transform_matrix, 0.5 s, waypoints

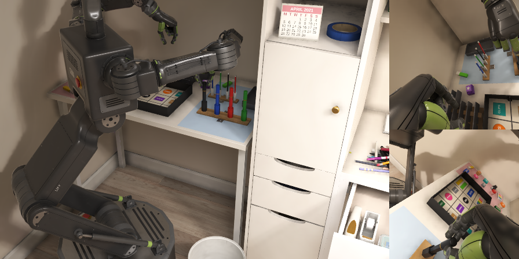R 456 16 142, -1 0 -100, -71 70 1, 11, tips 15 33 124, 24 58 126, 7 60 125, -10 40 66, -22 39 60. L 417 256 246, 0 0 -100, -94 33 0, 8, tips 15 -30 124, 15 -63 125, 6 -44 75, -10 -40 66, -22 -39 59. Base. Camera -402 -1419 1006, 41 73 -55, 87 -49 0
right matrix: -0.703 -0.712 -0.008 0.456 -0.712 0.703 0.000 0.016 0.006 0.006 -1.000 0.142; gripper: 0.011; thumb: 0.015 0.033 0.124; index: 0.024 0.058 0.126; middle: 0.007 0.060 0.125; ring: -0.010 0.040 0.066; little: -0.022 0.039 0.060
left matrix: -0.335 -0.942 0.002 0.417 -0.942 0.335 -0.004 0.256 0.003 -0.003 -1.000 0.246; gripper: 0.008; thumb: 0.015 -0.030 0.124; index: 0.015 -0.063 0.125; middle: 0.006 -0.044 0.075; ring: -0.010 -0.040 0.066; little: -0.022 -0.039 0.059
base: 0.000 0.000 0.000

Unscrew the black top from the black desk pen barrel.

right matrix: 0.236 -0.972 -0.003 0.456 -0.972 -0.236 -0.003 0.015 0.002 0.003 -1.000 0.142; gripper: 0.000; thumb: 0.018 0.062 0.112; index: 0.021 0.042 0.119; middle: 0.005 0.047 0.119; ring: -0.010 0.040 0.063; little: -0.020 0.039 0.057
left matrix: -0.335 -0.942 0.002 0.418 -0.942 0.335 -0.004 0.257 0.003 -0.003 -1.000 0.245; thumb: 0.014 -0.031 0.124; middle: 0.006 -0.044 0.074; ring: -0.010 -0.040 0.065; little: -0.021 -0.039 0.059
